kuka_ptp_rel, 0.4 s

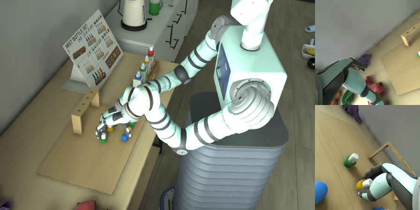R joints 26 14 -34 84 23 -78 63, 502 -98 826, 0 0 -100, 100 3 0, 24, tips 13 19 104, 20 56 105, 5 56 105. L joints 38 -10 16 125 60 -165 61, 454 215 1103, 0 0 -100, -100 0 0, 81, tips 13 10 103, 18 -89 104, 3 -89 105. Torso joints 346. Base. Camera 390 990 1926, -7 -75 -66, -100 2 7

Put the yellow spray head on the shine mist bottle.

R: PTP_REL {A1 0.12, A2 7.69, A3 1.86, A4 11.32, A5 13.79, A6 -4.97, A7 -8.75}
R: GRIP(8.2)
R: SET_index({index_x -0.1, index_y -1.1, index_z -1.0})
R: SET_middle({middle_x 0.4, middle_y -1.3, middle_z -0.4})
L: PTP_REL {A1 -0.15, A2 0.09, A3 -0.23, A4 0.00, A5 -0.07, A6 0.17, A7 0.05}
